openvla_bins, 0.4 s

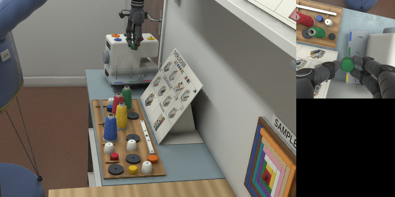R -63 -255 1934, -8 89 44, -33 -44 84, 19, tips 0 -20 176, 15 22 178, -15 20 178. Base. Camera 905, 8 -89 -45

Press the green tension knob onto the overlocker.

116 76 182 128 128 128 6 128 128 128 128 128 128 128 128 128 128 128 128
